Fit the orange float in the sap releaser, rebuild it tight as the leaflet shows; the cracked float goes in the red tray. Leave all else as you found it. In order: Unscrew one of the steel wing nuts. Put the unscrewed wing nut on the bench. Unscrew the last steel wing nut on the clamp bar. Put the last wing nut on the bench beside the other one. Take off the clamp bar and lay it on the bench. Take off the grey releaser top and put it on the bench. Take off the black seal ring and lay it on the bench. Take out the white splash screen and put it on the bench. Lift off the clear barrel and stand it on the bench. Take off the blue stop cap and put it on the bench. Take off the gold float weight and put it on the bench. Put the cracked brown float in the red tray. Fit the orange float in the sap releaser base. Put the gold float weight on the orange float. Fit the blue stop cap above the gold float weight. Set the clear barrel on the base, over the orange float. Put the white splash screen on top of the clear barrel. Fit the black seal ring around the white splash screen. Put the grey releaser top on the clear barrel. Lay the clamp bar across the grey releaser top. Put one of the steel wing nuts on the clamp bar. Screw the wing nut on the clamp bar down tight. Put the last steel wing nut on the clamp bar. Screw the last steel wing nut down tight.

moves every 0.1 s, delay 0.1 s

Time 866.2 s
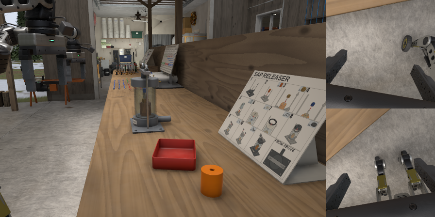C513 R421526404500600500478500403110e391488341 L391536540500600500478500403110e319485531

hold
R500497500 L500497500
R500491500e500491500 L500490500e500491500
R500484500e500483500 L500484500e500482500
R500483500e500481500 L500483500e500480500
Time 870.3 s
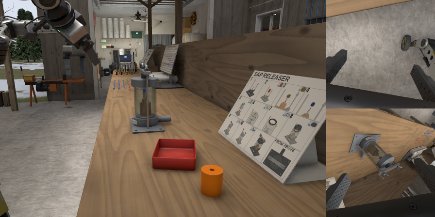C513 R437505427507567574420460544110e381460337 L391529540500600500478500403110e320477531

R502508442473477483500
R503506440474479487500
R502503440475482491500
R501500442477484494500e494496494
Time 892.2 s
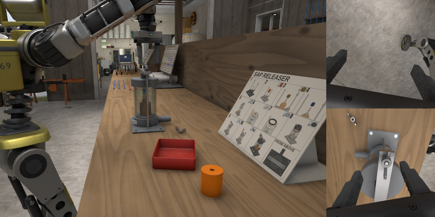C513 R481518506500600500413500450064e481465434 L299529594500600500570500429110e267477529

R515503486
R519500489
R520500497
R518500508
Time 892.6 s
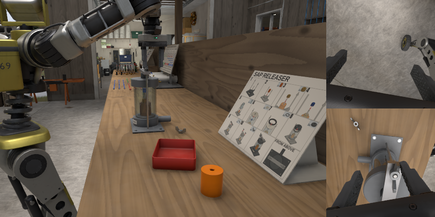C513 R488519502500600501413500450064e482468430 L298529594500600500570500429110e267477529

R513500516
R505500522
R495500524
R487499520
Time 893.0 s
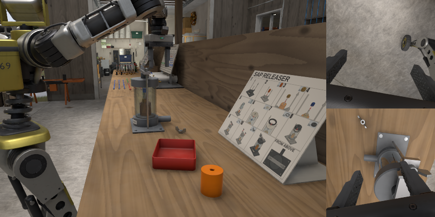C513 R492519509500600500413500450064e482467439 L299529594500600500570500429110e267477529

R481499514e495493511
R479499504
R480500494
R486500485
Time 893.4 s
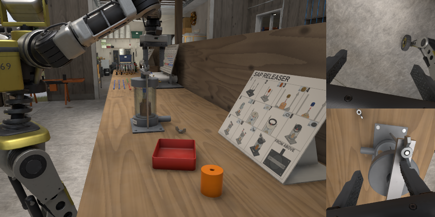C513 R484519513500600500414501450063e480465440 L299529594500600500570500429110e267478529

R494500479
R503500477
R512500478
R519500485
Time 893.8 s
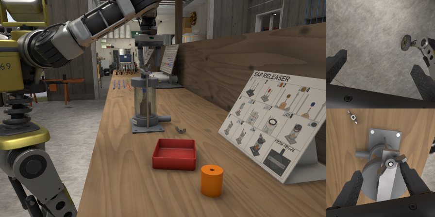C513 R483519505500600501413501450064e481467431 L298529594500600500570500429110e267478529

R521500494
R519500505
R515500514
R507500520e498494521
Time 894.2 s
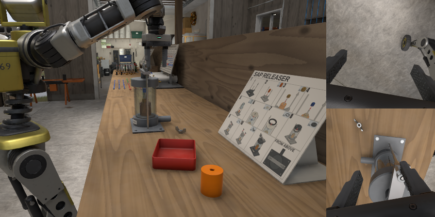C513 R491519504499600500413500450064e482468433 L298529594500600500570500429110e267478529

R498500523
R489499522
R482499517
R479500508
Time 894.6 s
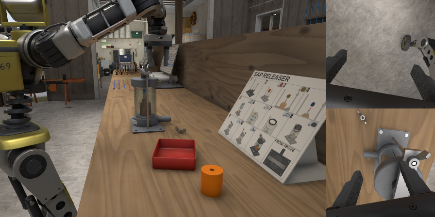C513 R489519512500600500414500450064e481466441 L299529594500600500570500429110e267478529

R480500498
R485499487
R491499480
R500500477
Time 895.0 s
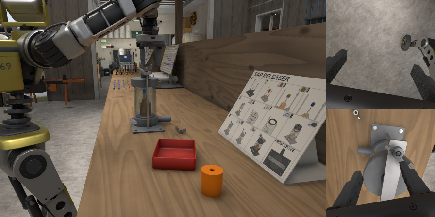C513 R482519510500600501414501450063e481465436 L299529594500600500570500429110e267478529

R509500478
R517500483
R521500490
R520501501
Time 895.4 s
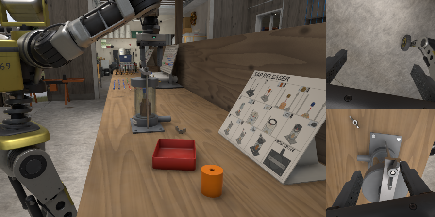C513 R486518502500600501413500450064e481468430 L298529594500600500570500429110e267478529

R517500511e500497514
R510500520
R501500524
R491500522
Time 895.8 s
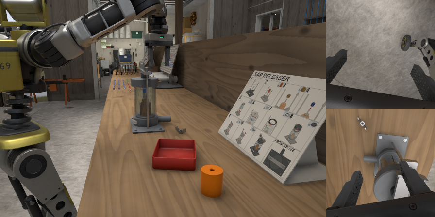C513 R492519508500600500413500450064e481467438 L299529594500600500570500429110e267477529

R484499518
R480499511
R479500501
R483500490
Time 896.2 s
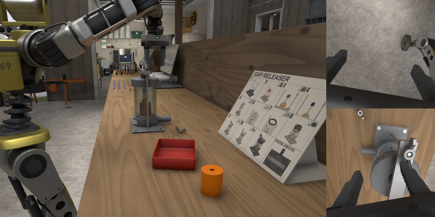C513 R485519514500600500413500450063e480465441 L299529594500600500570500429110e267477529

R489500482
R498499478
R506499477
R511500482
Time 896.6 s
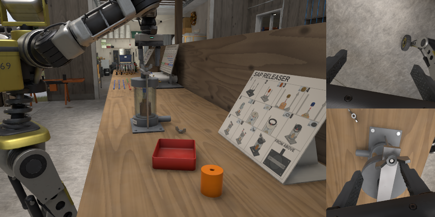C513 R482518507500600501413501450064e481466433 L298529594500600500570500429110e267477529

R513500489e500501491
R511500495
R506500497
R496503495
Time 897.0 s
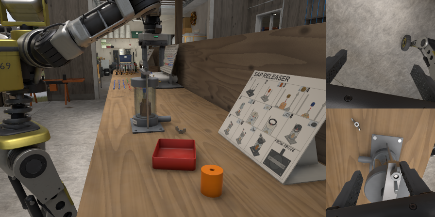C513 R487518502500600501413500450064e481467430 L299529594500600500570500429110e267477529

R487506493
R486507493
R490507494
R495505497
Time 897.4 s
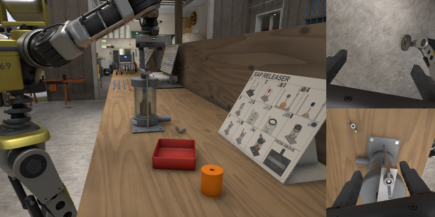C513 R482521499500600501413500450064e481468426 L299529594500600500570500429110e267477529

R498502499
hold
hold
R500499500500500500460
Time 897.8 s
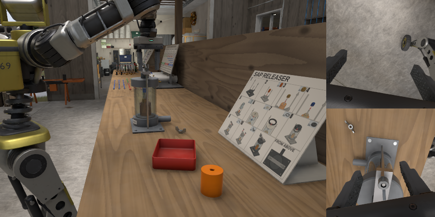C513 R481522499500600500413500450064e481468426 L299529594500600500570500429110e267477529

R500499500500500500460
R500500500500500500460
R500500500500500500476
hold
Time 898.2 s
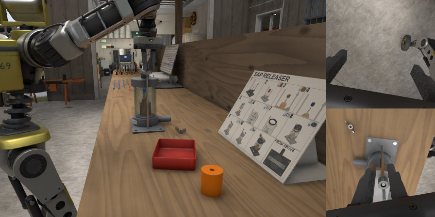C513 R481522499500600500413500450007e481468426 L299529594500600500570500429110e267477529

hold
R501500500500498500500
R502500501500492500500
R502500502500486500500
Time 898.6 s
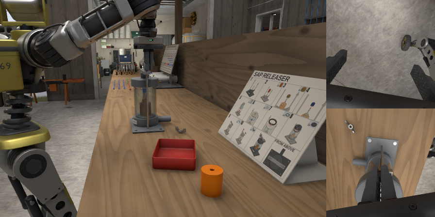C513 R481522499500600500415500448004e482468426 L299529594500600500570500429110e267477529

R502500502500484500500
R502500502500483500500
R502499502500483500500e500499503
R502499502500483500500
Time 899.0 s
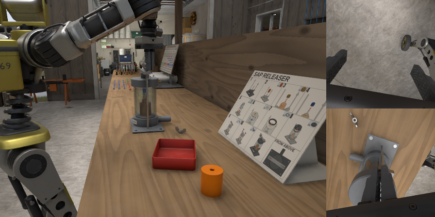C513 R482522500500600500430500428004e482469427 L299529594500600500570500429110e267477529

R502497503500483500500
R502495503500484500500
R501489501500490500500
R502483497500498500500
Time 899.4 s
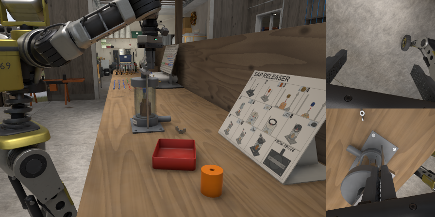C513 R483520501500600500450500414004e482469428 L299529594500600500570500429110e267477529

R509479487500505500500
R516480477499510500500
R519489474500512500500e496501479
R518502476500513500500
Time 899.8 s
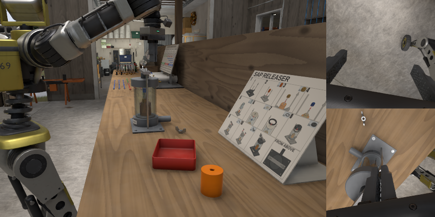C513 R488512494500600500442500418004e481469422 L299529594500600500570500429110e267477529

R513521481500514500500
R510538486499515500500
R509547488499515500500
R508549489500515500500
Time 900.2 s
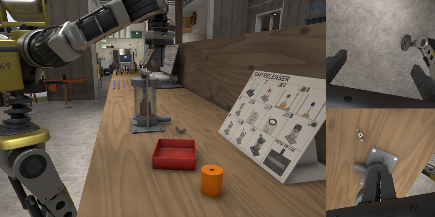C513 R494523486500600500426500433004e482476415 L299529594500600500570500429110e267478529

R507550489500515500500e502517488
R507550489500515500500
R507550490501514499500e502522490
R507550490501513499500e502523492
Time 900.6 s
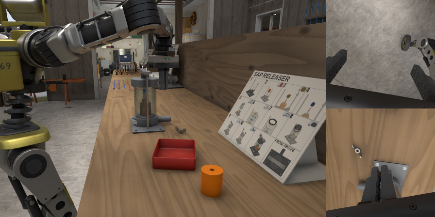C513 R497545481500600500412499452004e483485411 L299529594500600500570500429110e267478529

R506550492500510500500e503519498
R504550495500507500500e504520502
R502551497500504500500
R501550498500502500500
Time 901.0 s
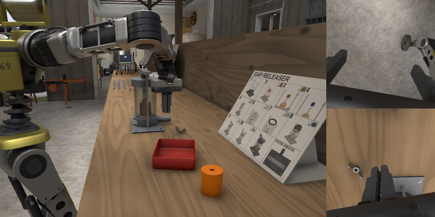C513 R499568478500600500407500464004e485493411 L299529594500600500570500429110e267478529

R500544499
R500536500
R500525500e502512504
R500515500e501510500
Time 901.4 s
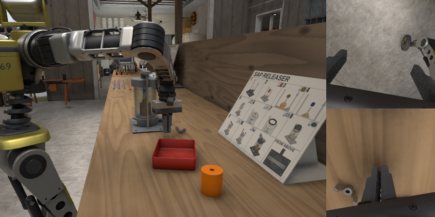C513 R499586478500600499406499465004e486499415 L299529594500600500570500429110e267478529

R500507500
hold
hold
hold
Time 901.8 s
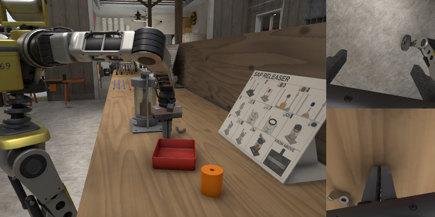C513 R499588478500600500406500465004e487500415 L299529594500600500570500429110e267477529

R500500500
hold
hold
hold
R500500500500500500516
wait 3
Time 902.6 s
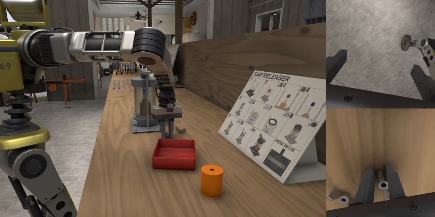C513 R499588478500600500406500465020e487500415 L299529594500600500570500429110e267478529

hold
R500492500
R500481500
R500466500
R499454500
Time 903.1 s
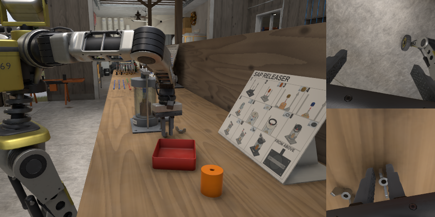C513 R499583478500600500406500465020e486498413 L299529594500600500570500429110e267478529

R500447500
R500445501
R498446503e497484496
R495447505500501500500e498483500
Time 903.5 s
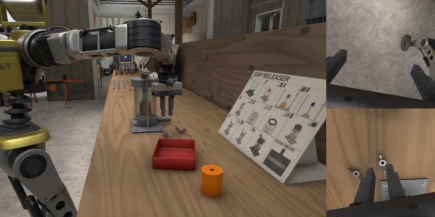C513 R499559478500600500406500465020e484492408 L299529594500600500570500429110e267477529

R491450509e500485506
R487452513499502500534e501483511
R483455518499503500500e502480517
R479457522500503500500
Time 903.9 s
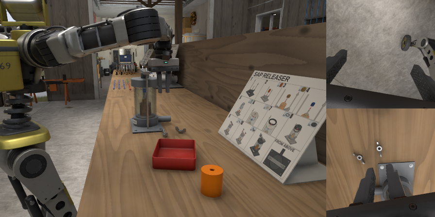C513 R495537483500600500405500467046e484484413 L299529594500600500570500429110e267478529

R476460526500503501500
R475462529500504501500
R476468534500504500500
R478474538500504500500e497476538
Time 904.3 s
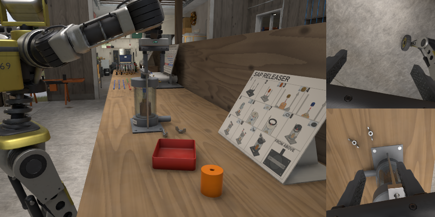C513 R484520495500600500404500473054e484475425 L299529594500600500570500429110e267477529

R482483543500504500500
R486490548500503500500
R489496551500503500500
R490499552501504500500
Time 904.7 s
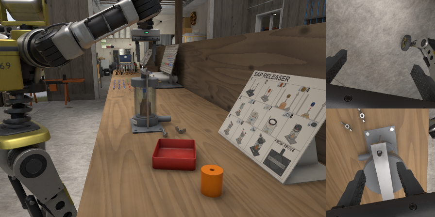C513 R477513514500600499403500478054e481468446 L299529594500600500570500429110e267477529

R492506544501503500500
R494514532501502500500
R498521518
R500526506e502508504
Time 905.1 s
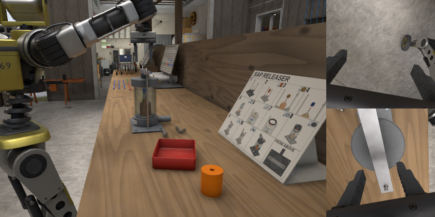C513 R473517531500600500402500482054e479470460 L299529594500600500570500429110e267477529

R501524500e503506499
R500516499500500500500
R500508500
hold
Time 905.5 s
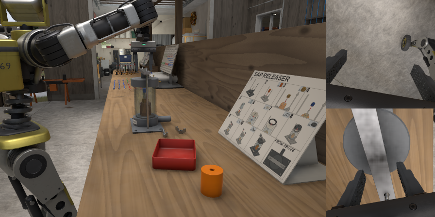C513 R473525532500600500402500482054e479472460 L299529594500600500570500429110e267477529

hold
hold
R500500500500500500460
R500500500500500500460
R500500500500500500460
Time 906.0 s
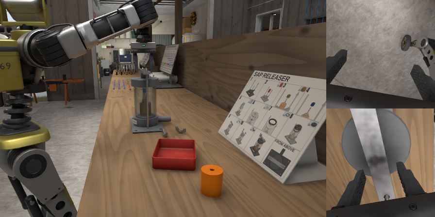C513 R473526532500600500402500482034e479472460 L299529594500600500570500429110e267477529

R500500500500500500490
R500497500500500500490
R500487500500500500490
R500478498
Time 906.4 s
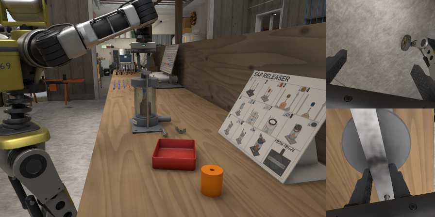C513 R473525532500600500402500482029e479471460 L299529594500600500570500429110e267477529

R500475494
R500479485
R501487467
R502495452
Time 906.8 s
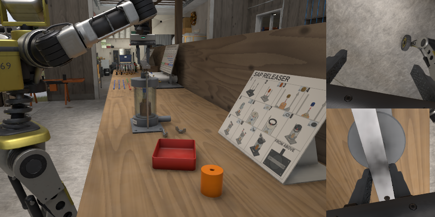C513 R473516528500600500402500482029e480468453 L298529594500600500570500429110e267477529

R501497448
R500498447
R500497446
R500497445e499509448
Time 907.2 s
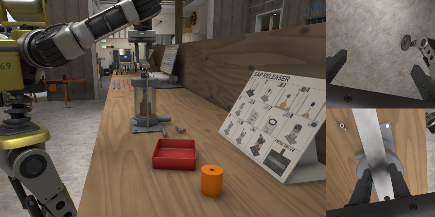C513 R474515505500600500402500482029e483471431 L299529594500600500570500429110e267477529

R500498445e496512448
R500499446e494517450
R500503450e492520454
R500509456
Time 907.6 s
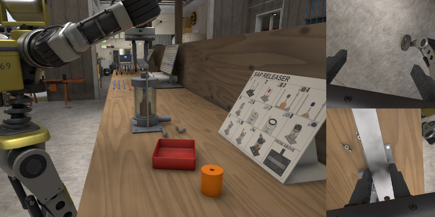C513 R474514481500600501402500482029e481478409 L299529594500600500570500429110e267477529

R500517464
R500524472
R500533479
R500541487
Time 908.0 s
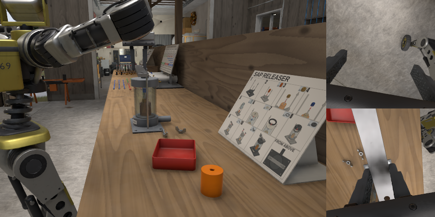C513 R474523467500600500402500482029e477489396 L299529594500600500570500429110e267477529

R500548494
R500551498
R500552500
R500553500
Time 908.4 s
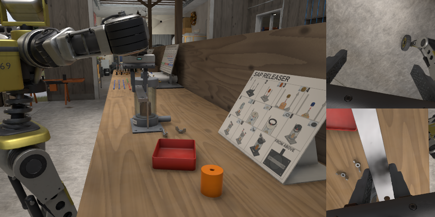C513 R474544464500600500402500482029e475496393 L299529594500600500570500429110e267477529

R500553500
R500553500
R500553500
R500550500
